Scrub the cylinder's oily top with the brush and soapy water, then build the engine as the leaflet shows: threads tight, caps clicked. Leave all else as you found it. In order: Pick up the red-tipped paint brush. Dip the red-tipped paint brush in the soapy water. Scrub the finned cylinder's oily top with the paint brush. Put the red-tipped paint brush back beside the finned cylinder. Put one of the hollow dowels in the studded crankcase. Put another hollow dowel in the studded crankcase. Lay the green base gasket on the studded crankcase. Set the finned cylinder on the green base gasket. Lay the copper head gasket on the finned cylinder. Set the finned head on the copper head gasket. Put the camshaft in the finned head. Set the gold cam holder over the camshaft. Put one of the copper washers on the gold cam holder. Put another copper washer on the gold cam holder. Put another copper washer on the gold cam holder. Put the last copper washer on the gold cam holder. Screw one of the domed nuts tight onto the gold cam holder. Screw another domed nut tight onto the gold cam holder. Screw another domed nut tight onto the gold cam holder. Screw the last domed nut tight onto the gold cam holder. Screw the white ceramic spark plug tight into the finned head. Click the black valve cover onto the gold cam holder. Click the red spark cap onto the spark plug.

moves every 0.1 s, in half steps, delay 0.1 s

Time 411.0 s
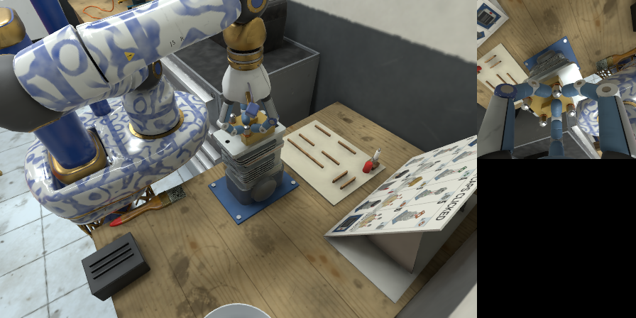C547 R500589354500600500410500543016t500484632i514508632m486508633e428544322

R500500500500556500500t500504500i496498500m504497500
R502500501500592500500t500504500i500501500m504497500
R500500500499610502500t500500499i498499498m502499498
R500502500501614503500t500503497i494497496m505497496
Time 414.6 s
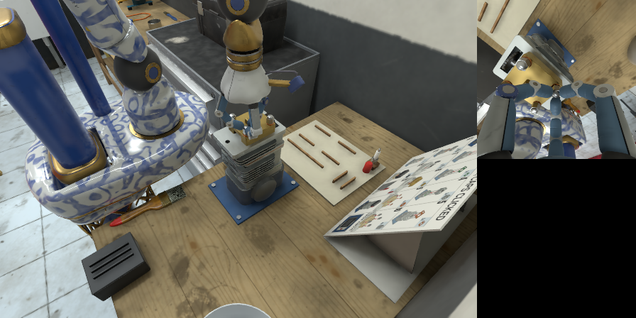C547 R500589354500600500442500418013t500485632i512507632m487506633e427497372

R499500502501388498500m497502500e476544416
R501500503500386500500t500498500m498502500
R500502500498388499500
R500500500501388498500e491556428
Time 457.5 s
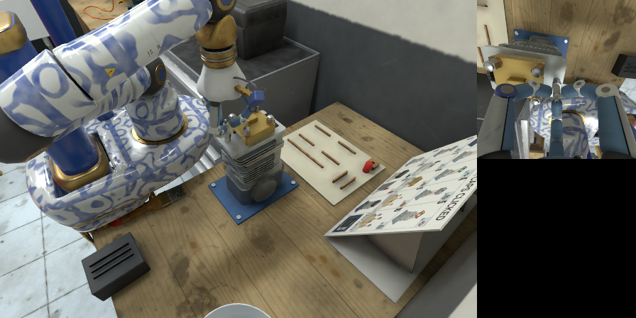C547 R489589355500600500402500479017t500484632i514509632m486509633e423551315

R500500500500504500500m504497500
R500500500500510500500t500504500i496498500m505497500
R500498500500520500500t500500499i499500499m501499499
R502500501500556500500t500503498i496497497m505497496
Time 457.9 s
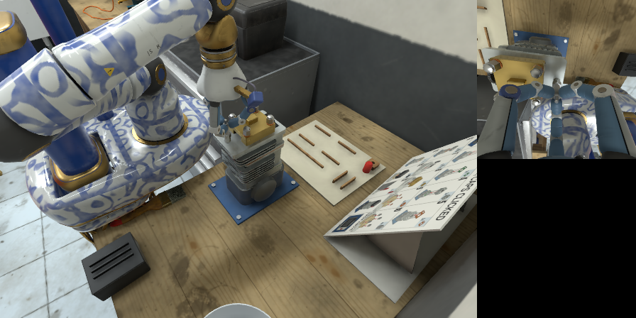C547 R489589355500600500402500483009t500488633i511506633m489506633e423551315

R502500501500592500500t500506495i492495493m508495492
R500498500500608500500t500507495i489494492m510493492
R500498500502612501500e473448532
R501498498502612501500i490496493e487472518
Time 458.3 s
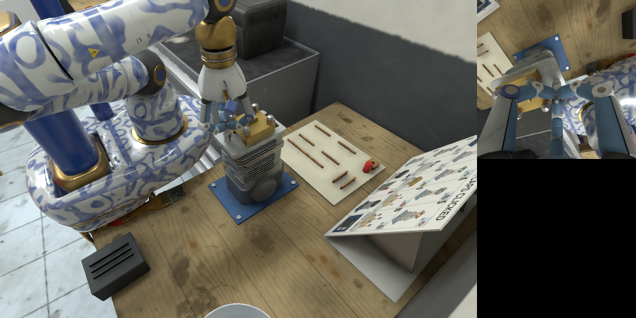C547 R489589355500600500409500541007t500489631i511505632m491506632e417541321

R501498498500612500500m508494493e499498502
R500498500499612502500e503506497
R500498500501612503500e500500500
R500498500500612500500e499494504
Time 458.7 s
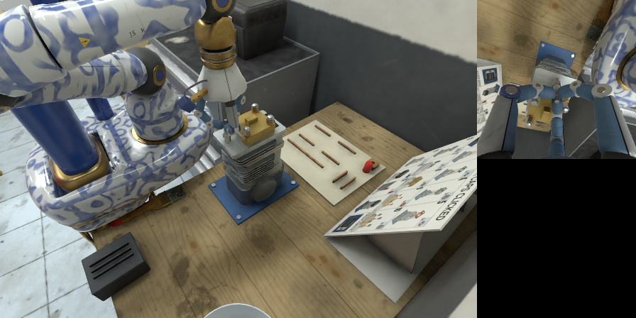C547 R489589355500600500471500596006t500489631i511505632m491506632e415538322

R500498500500612500500e501502498
R501498498501612503500e503504497
R501498498501612503500e502500501
R500498500499612502500e499498502
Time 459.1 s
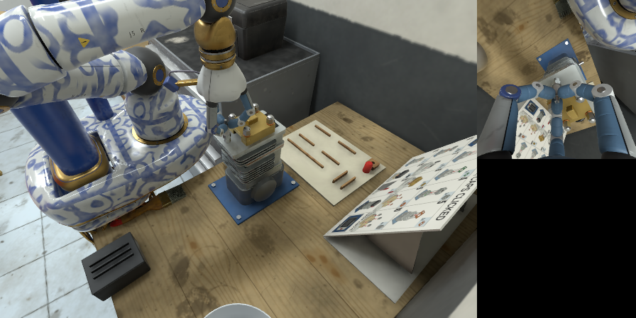C547 R489589355500600500553500585006t500489631i511505632m491506632e415538322

R500498500500612500500i489497492m508493493e500500500
R500498500500612500500e501502498
R500498500502612501500e503506497
R500498500502612501500e503504499
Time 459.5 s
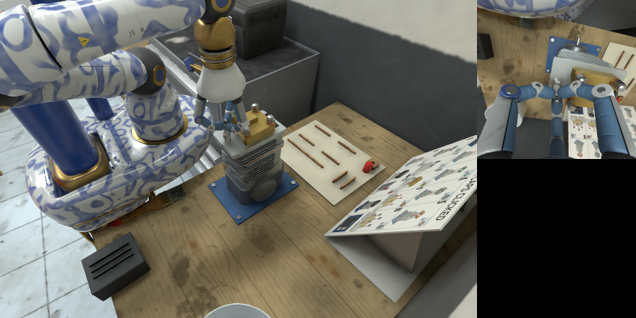C547 R489589355501600499599500515006t500489631i511505632m491506632e415538322

R500498500499612502500e503500499
R500498500499612502500e502496501
R500498500502612501500e499496504
R500498500500612500500e497494503
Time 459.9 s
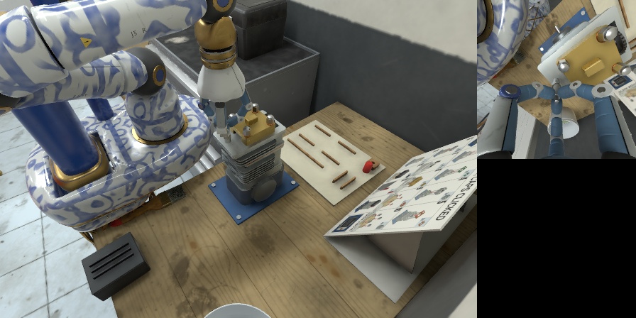C547 R489589355500600499577500436006t500489631i510505632m491506632e416538322

R500498500500612500500e499496504
R500498500502612501500e499500502
R500498500502612501500e500502500
R502498501499612502500e502496501
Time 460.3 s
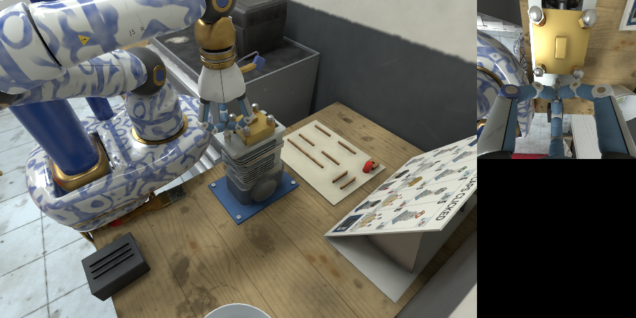C547 R489589355500600500502500400006t500489631i510505631m491506632e415537323

R502498501499604502500e502496501
R500498500500564500500
R500498500500522500500
R500498500500504500500
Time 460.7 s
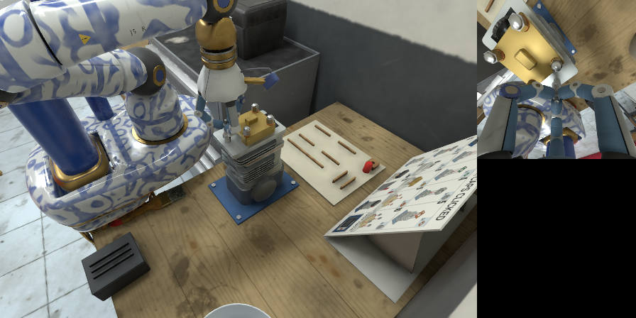C547 R489589355500600500437500422006t500489631i510505631m491506632e415536323

Ri489497493m508492493
Rt500505497i492498495m506494495
Rt500502499i497499498m502498498e502506494
R500498500500496500500t500499500i501500500m500501500
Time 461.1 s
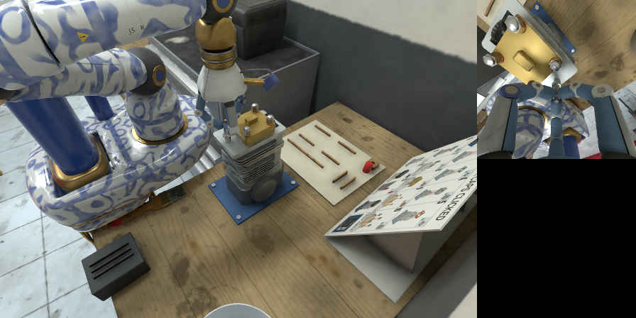C547 R489589355500600500436500424006t500489631i510505631m490506632e415536324

R500498500500488500500t500499500i501501500m499501500
R500498500500474500500t500498500i502501500m499501500
R500498500500440500500t500498499i502501499m498501499e517538477
R500500500501406498500t500497499i502501499
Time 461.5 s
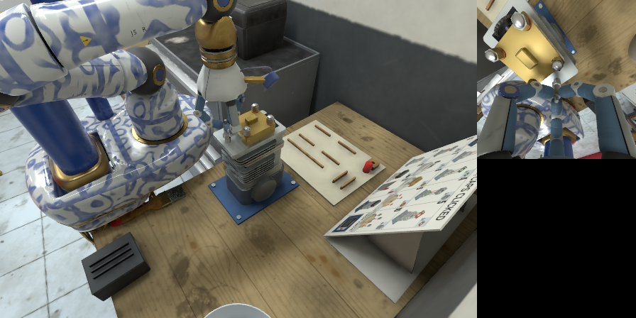C547 R489589355500600500444500417011t500487632i512506632m489507633e416538322

R500500500501392498500t500498500e522544476
R500500500498390499500i501501501m498501501e512518490
R500500500498390499500t500499501e505504498
R500500500500388500500e503502499
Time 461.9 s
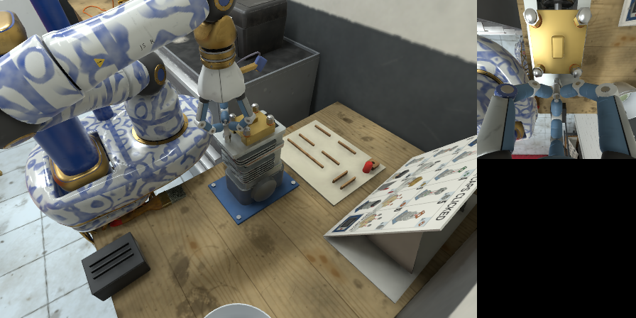C547 R489589355500600500517499401015t500484632i514507631m487508632e420547317

R500500500500388500500e501502498
R500500500500388500500e501502498
R500500500500388500500i500501500e500500500
R501500498501390498500e499500502
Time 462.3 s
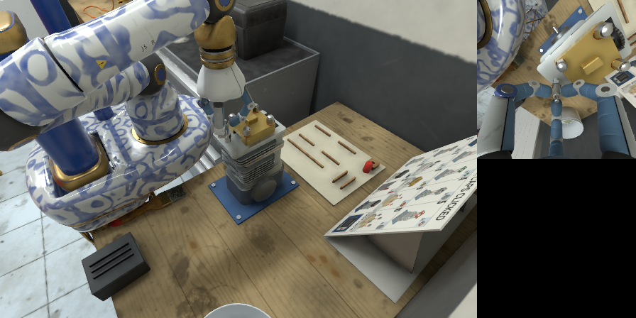C547 R489589355500600500585500448016t500484632i514508632m486508633e420548317

R503498499501390498500e497496501
R502498501498388499500e500496500
R500500500498388499500e502498501
R500500500500388500500e500500500
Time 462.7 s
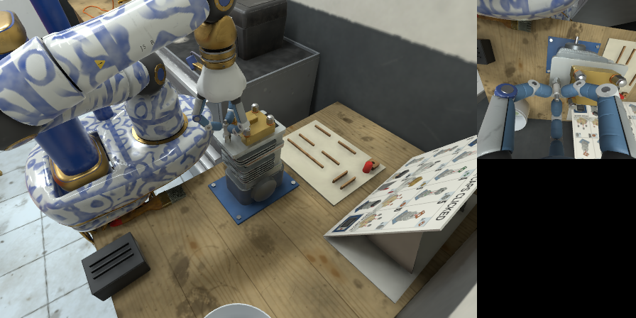C547 R489589355500600500596500530017t500484632i514508632m486508633e420547317

R500500500500388500500e501502498
R501500503501388498500e503502499
R501500503501390498500e500500500
R500500500498390499500e500498500
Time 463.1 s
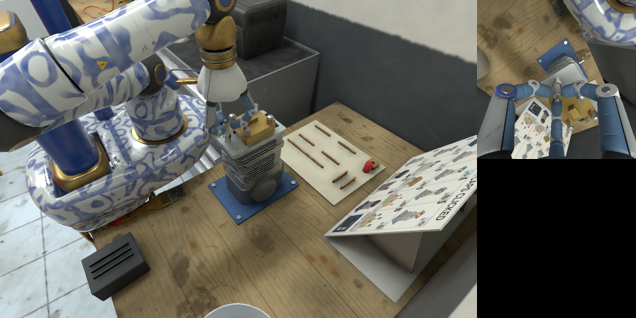C547 R489589355500600500540500591017t500484632i514508632m486508633e420548317

R500500500498388499500e499496502
R500500500501388498500e497498501
R500498500501388498500e498500499
R500500500499388497500e503504499
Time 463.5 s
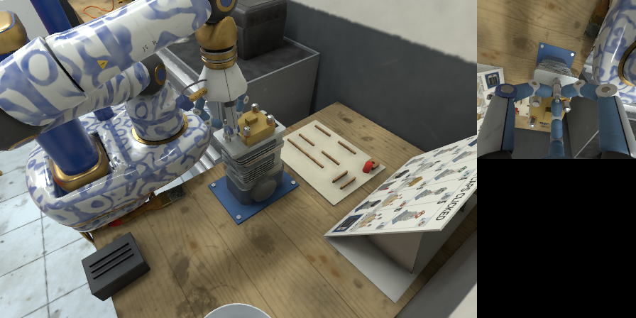C547 R489589355500600501449500586017t500484632i514508632m486508633e420547317

R499500502498390499500e503502499
R499498502500390500500e503502499
R500498500501388498500e510520491
R500500500501396498500e510520491
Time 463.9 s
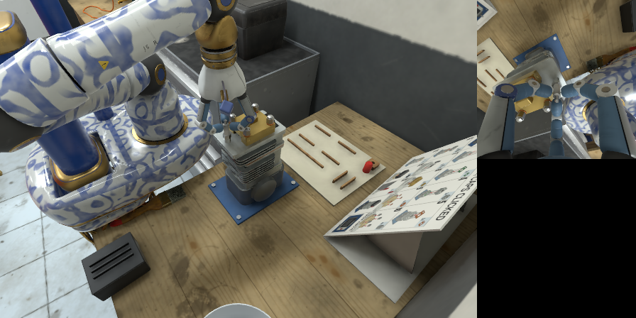C547 R489589355500600500404500529017t500484632i514508632m486508633e421548316

R500502500500436500500
R500500500500478500500
hold
hold
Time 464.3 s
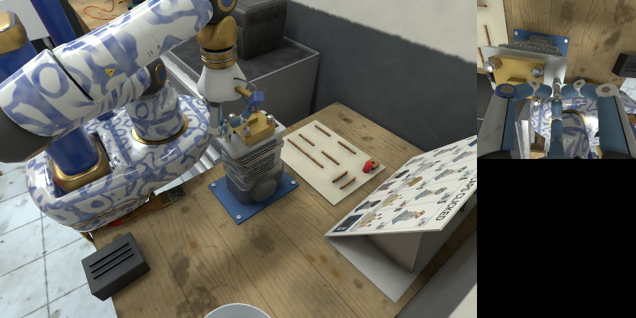C547 R489589355500600500402500479017t500484632i514508632m486508633e423551315

R499500502500502500500t500503500i498499500m502498500
R499500502500504500500t500505500i496498500m504497500
R500500500500508500500
R500500500500520500500t500504500i496497500m505498500
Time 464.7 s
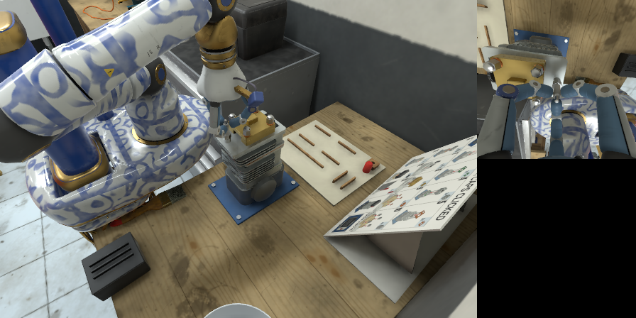C547 R489589355500600500402500480013t500486632i513508632m488507633e423551315

R500500500500556500500t500499500i500499500m501500500
R500500500499592502500t500502498i496497497m504497496e466438532
R501500498499608502500t500505496i492496494m508495493
R503500499500612500500t500508495i489495492m510493492e477456527
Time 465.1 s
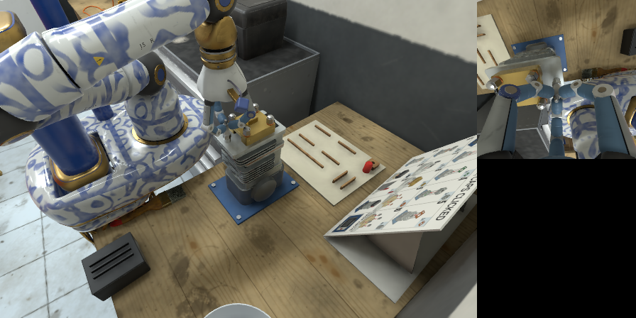C547 R489589355500600500402500521009t500488632i511506633m490506633e419544319

R503498499500612500500i490496493m509493493e490486509
R501498498502612501500m508493493e497498503
R500498500500612500500t500506496e497498501
R500498500499612502500e501504496
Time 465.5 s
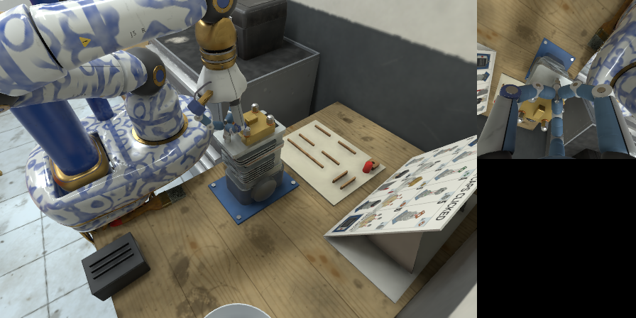C547 R489589355500600500452500587006t500489632i510505632m491506632e415538323

R501498498501612503500e504506495
R501498498502612501500e500502500
R500498500500612500500e497496503
R500498500499612502500e503502499
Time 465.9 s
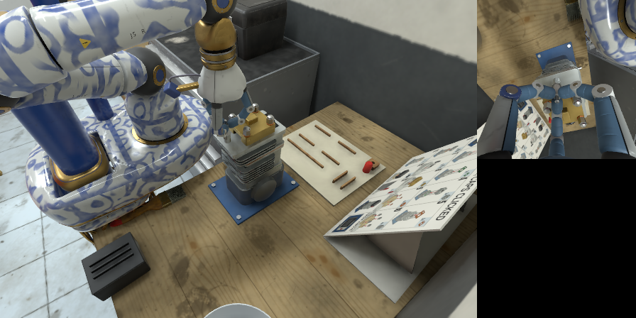C547 R489589355500600500534500594006t500489632i510505632m491506632e415538322

R500498500501612503500e503504497
R500498500502612501500e500500500
R500498500500612500500e500500500
R500498500499612502500e502498501
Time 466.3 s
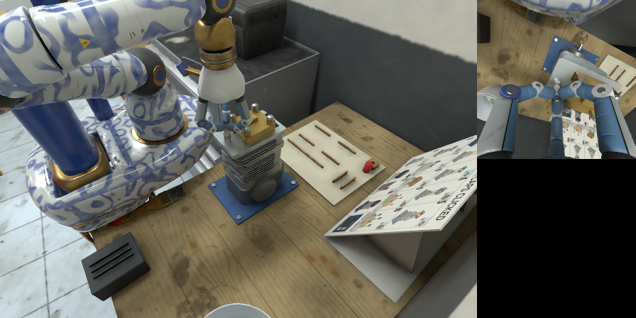C547 R489589355500600500593500536006t500489632i510505632m491506632e415538322

R500498500501612503500e502498501
R500498500502612501500i490497493m508492493e500500500
R500498500500612500500e499498502
R500498500499612502500e499494504
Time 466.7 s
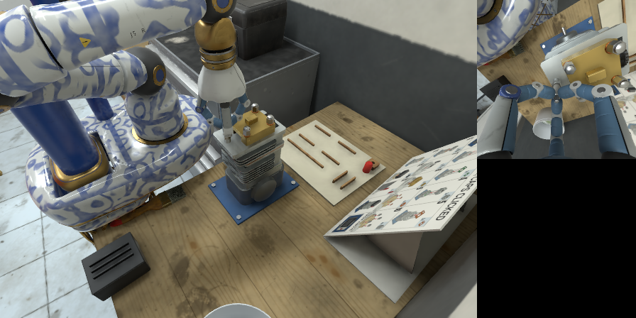C547 R489589355500600500589500453006t500489632i510505632m491506632e415538322

R500498500499612502500e501504496
R500498500500612500500e501506496
R500498500500612500500e497498501
R500498500500612500500e499496504
